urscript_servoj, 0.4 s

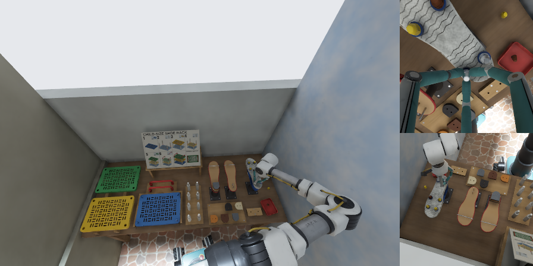R joints 18 92 -44 112 81 -65 -160, 381 -557 951, 0 0 -100, -100 -7 0, 10, tips 0 -11 199, 10 6 199, -11 6 199. Torso joints 511. Base. Camera 49 -35 2033, 63 -18 -75, -28 -96 -1
servoj([0.3132, 1.6026, -0.7664, 1.9591, 1.4134, -1.1401, -2.8007])
rq_move(240)
set_thumb([0.000, -0.011, 0.199])
set_index([0.010, 0.006, 0.199])
set_middle([-0.011, 0.006, 0.199])
set_torso([0.511])
set_base([0.000, 0.000, 0.0000])

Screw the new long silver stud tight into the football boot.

servoj([0.3128, 1.6044, -0.7657, 1.9602, 1.4163, -1.1395, -2.4623])
rq_move(255)
set_thumb([0.000, -0.002, 0.196])
set_index([-0.002, -0.002, 0.194])
set_middle([0.002, -0.001, 0.194])
set_base([0.000, 0.000, -0.0001])
